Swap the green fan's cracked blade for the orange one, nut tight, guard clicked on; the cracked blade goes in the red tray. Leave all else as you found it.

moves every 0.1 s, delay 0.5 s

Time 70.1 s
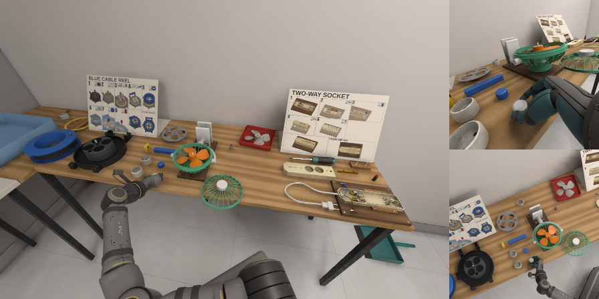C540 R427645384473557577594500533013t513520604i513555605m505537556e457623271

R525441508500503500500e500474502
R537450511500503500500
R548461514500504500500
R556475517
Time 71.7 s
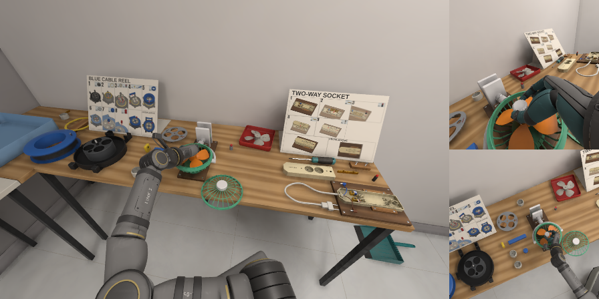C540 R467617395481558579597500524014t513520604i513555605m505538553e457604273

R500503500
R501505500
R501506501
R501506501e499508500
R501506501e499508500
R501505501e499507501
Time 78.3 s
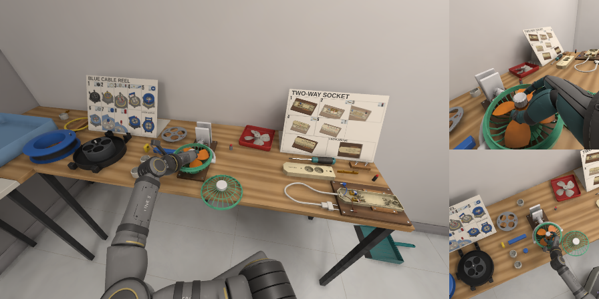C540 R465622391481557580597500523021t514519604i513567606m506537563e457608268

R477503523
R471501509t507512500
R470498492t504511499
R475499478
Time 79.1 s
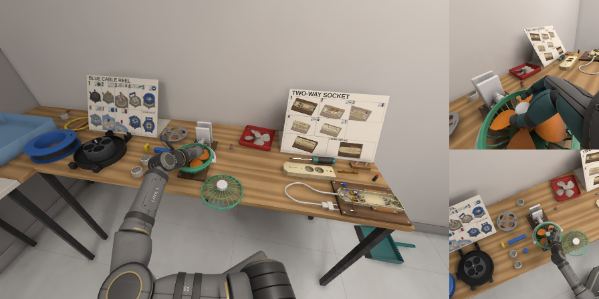C540 R468622398481558580597500523021t513516604i513561605m505538563e456607275

R531498510i500495500
R521500524i501500500
R507502531i500502500e497501530
R490502528i500502500e497507527
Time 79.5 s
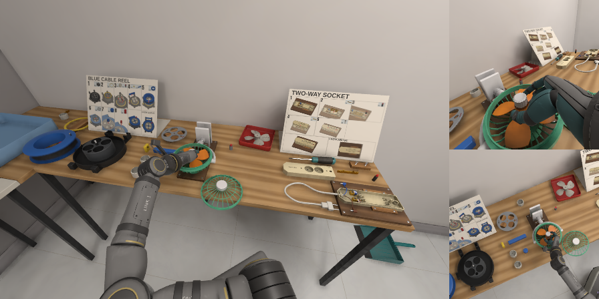C540 R465622391481557580597500523021t514518604i513567605m506537563e457608268

R477503523t505507501
R472501509t506513500
R473498494t504512500
R484498490t502506499
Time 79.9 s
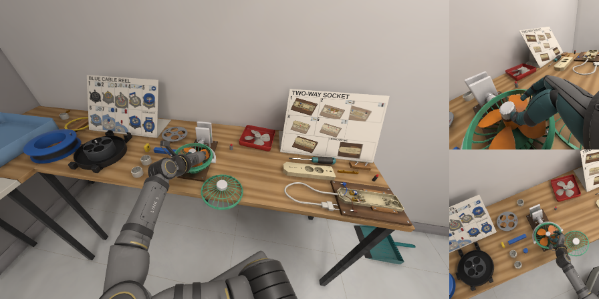C540 R473621393481557580597500523022t510513604i513560605m506537563e457604271

R503503492t499500500
R512503495t499497500
hold
R505500499
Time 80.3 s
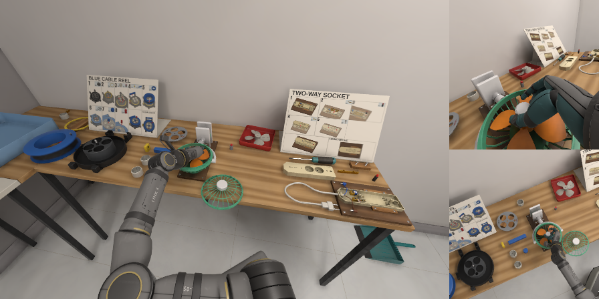C540 R468621398481557580597500523021t513516605i513561605m505538563e456607275

hold
hold
hold
R500500506
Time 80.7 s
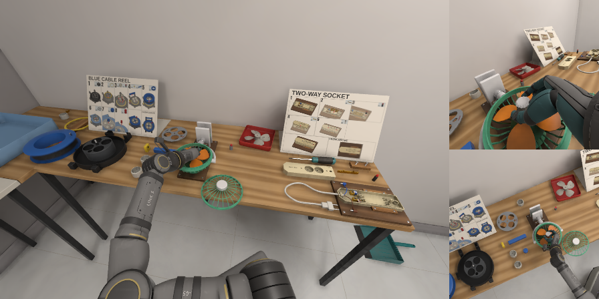C540 R467622396481557580597500523018t513518604i513562605m506537563e457607273

R497500510
R488499506500499500500
R481498497
R483500483
R495503474500499500500
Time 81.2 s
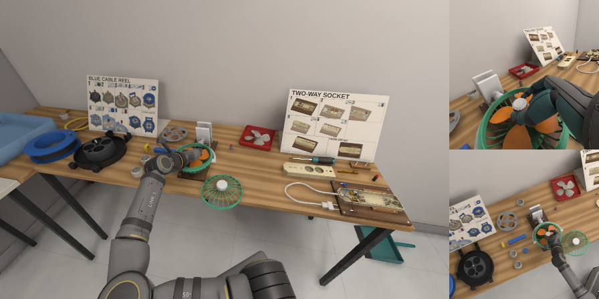C540 R468622395481557580597500523019t513517604i513562605m506537563e457607273

R510503473i500492499
R522501481500498500500i500486499
R530499497i500487499
R532498512i500496500
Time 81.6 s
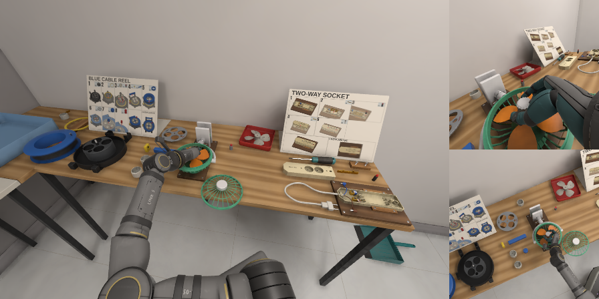C540 R464621396481557580597500524021t513517604i513566606m506537563e456608274

R521500525i500501500
R506502532500499500500
R489502528i500502500
R477502522t505507500
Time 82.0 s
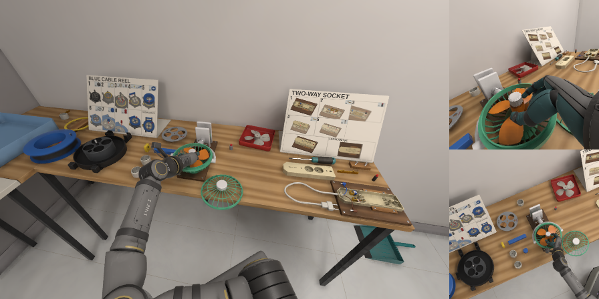C540 R467622389479557579597500525019t513517604i513561605m506537563e458606266

R472501508500500500500t506512500e497516508
R471497490t504511500e499513492
R476499477e500512479
R492504471500499500500t500501500
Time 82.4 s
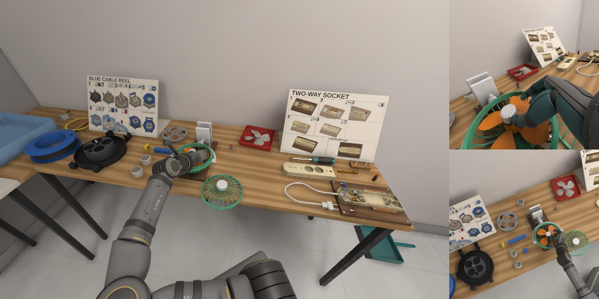C540 R472621396478557579596500527027t507509604i513560605m506537563e457603274

R510503473t499498500
R523501481i499487499
R530499498500499500500t499498500i500487499
R531498512i500496500
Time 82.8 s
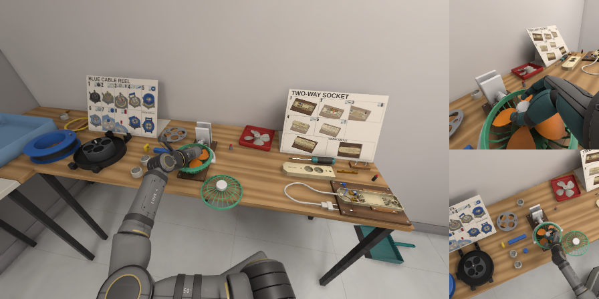C540 R465621397477557579596500527019t514519604i513563605m505537563e456607273

R520500525499499500500i500501500
R505502532
R488502528500499500500
R475503521
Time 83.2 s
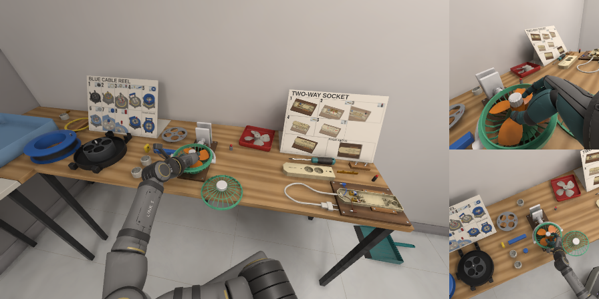C540 R467622390477557579596500528018t513518604i513562605m506537563e458606266

R471501507500500500500t507513500
R471498490500499500500t505512500
R478499476t502506500
R493505470t499500500
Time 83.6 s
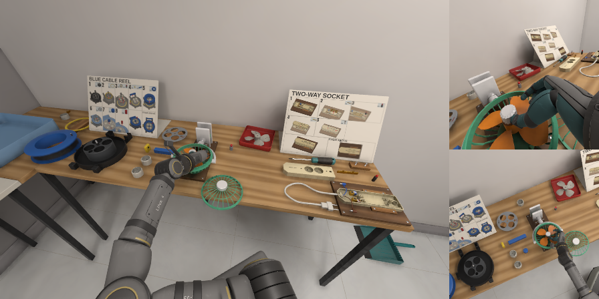C540 R473622396475557578595501530027t507509604i513561605m506537563e457602273

R512503473500499500500i500494500
R523501482t498497500i499488500
R530498499500499500500t499498500i500488499
R531498513i500496500
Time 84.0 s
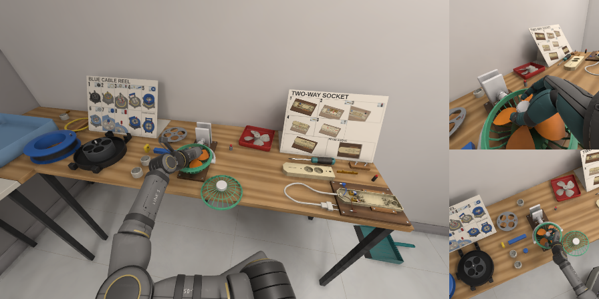C540 R465622397475557578595501530019t514519604i513563605m505537563e457605272

R519500525500499500500i500501500
R504502532
R486502527500499500500
R474502520t506506500
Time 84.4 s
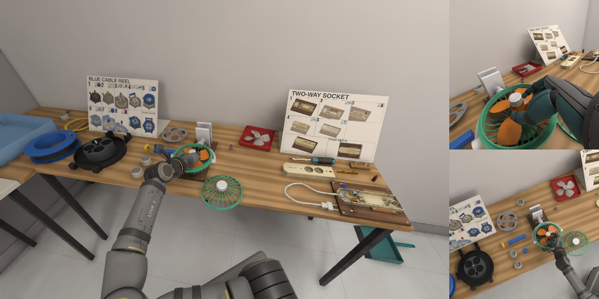C540 R468622390474557578595500531019t513518604i513562605m506537563e458603265

R470502506t508512500
R472498489500500500500t506512500
R479500476t501504500e501511476
R494504471500499500500t499500500e503508470
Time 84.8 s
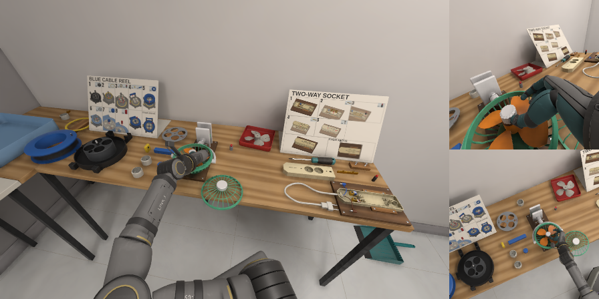C540 R473622396473557578594500533027t506509604i513561605m506537563e458600273

R513503474i500493499e505499471
R524500482500498500500t499498500i500488499e505491481
R530498499i500487499e504483497
R530498514i500496500
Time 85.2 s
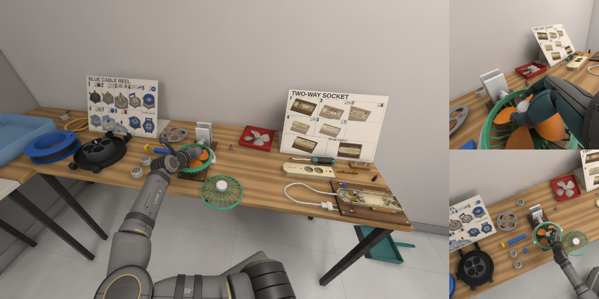C540 R464622397473557577594500533019t514519604i513564606m505537563e457604271

R519500526i500501500
R503502532500499500500
R486502527
R474502520t506506500
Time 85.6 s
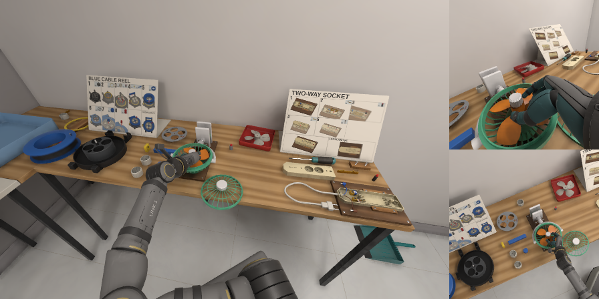C540 R468622390471557577594500535019t513518604i513562605m506537563e459601265

R471501506500500500500t508512500
R473498489t505512500
R481499476t502505500
R497504472500499500500t499500500
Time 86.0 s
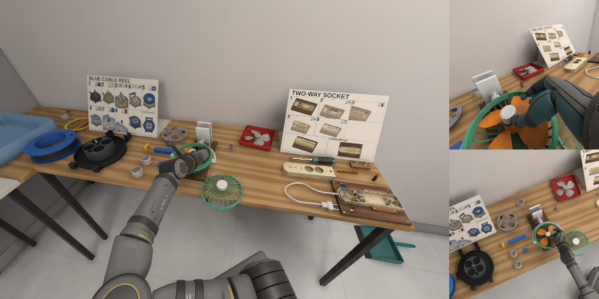C540 R473621396470557577593500536027t506509604i513561605m506537563e458597273

R513503477
R522501486t498497500i499489500
R526498501500499500500i500489499
R525498513i500496500
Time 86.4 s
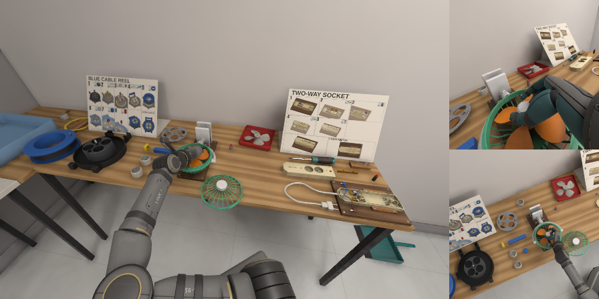C540 R465621397470557576593500537018t514519604i513563605m505537563e457602271

R514500523500499500500i500501500
R501503527i500502500
R487502523500499500500t501502500
R479502516t504507500
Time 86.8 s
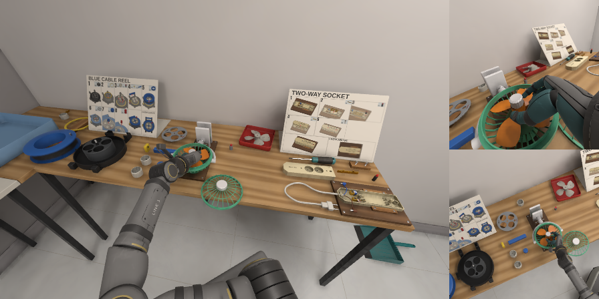C540 R468622391469557576593500538019t513518604i513562605m506537563e459599265

R477500503t505511500
R478498489500499500500t504510499
R485500478t501503500
R498503474t499499500
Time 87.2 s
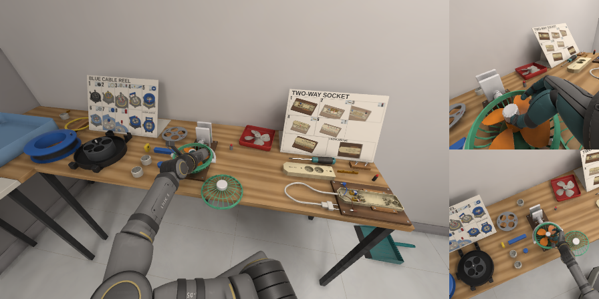C540 R472621396468557576592500539027t509509604i513561605m506537563e459596272

R513502478
R522500487500499500500i500490499
R525498501i500490499
R523498512499499500500i500496500
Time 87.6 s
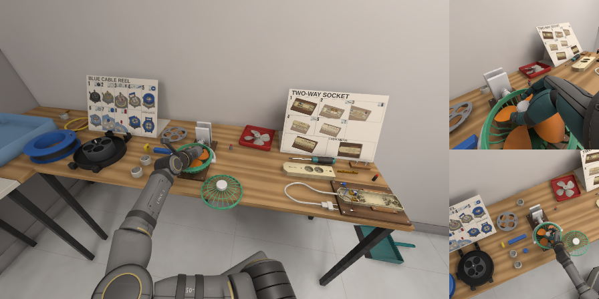C540 R465621397467557575592500540018t514519604i513563605m505537563e458599270

R506499516i500500501
R490500514500499500500i500502501
R484501510500499500500
hold
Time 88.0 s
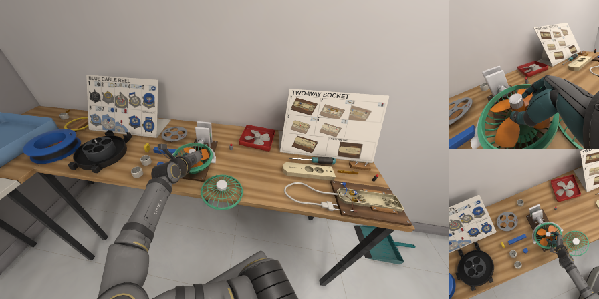C540 R468622391467557575591500541019t513517604i513562605m506537563e460596265

hold
hold
hold
hold
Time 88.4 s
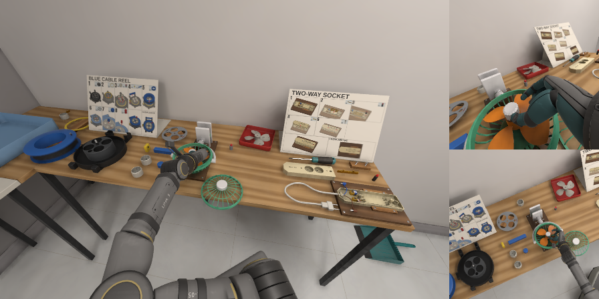C540 R470621394466557575591500542020t511516604i513561606m506537563e460594269

R500500501t500505500i500494500
hold
Ri500493499
R500500501t500501500i500497499
Rt502523493i503476491m500500498
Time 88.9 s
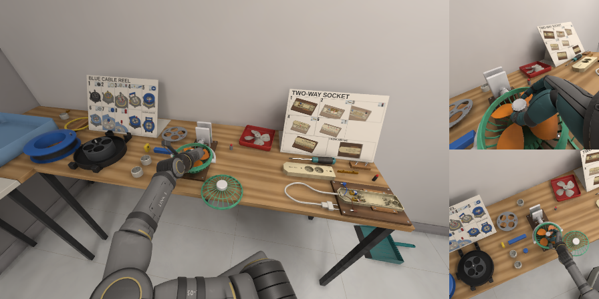C540 R468622395466557574591500542019t512517604i513561606m506537563e459595270

Rt506542478i508460476m500500497
Rt509551463i513452460
Rm500500497
Ri513452459m500500497
Rt508547465
Rt508545466i513449459m500500497
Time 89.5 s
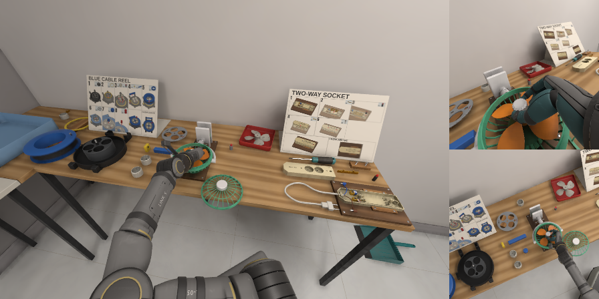C540 R468622396466557574591500542012t513522604i512556605m506537561e459595270

hold
hold
R504499500500508501500m500500498
R503499499500515501500
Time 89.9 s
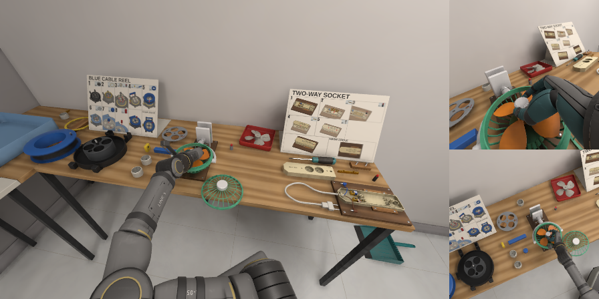C540 R467622396465557574591500542009t513526603i512559604m506537557e460596270

R502499499500522500500
R502499499500524500500m500501498
R501498499500525500500
R501499498500526500500
R501499498500526500500
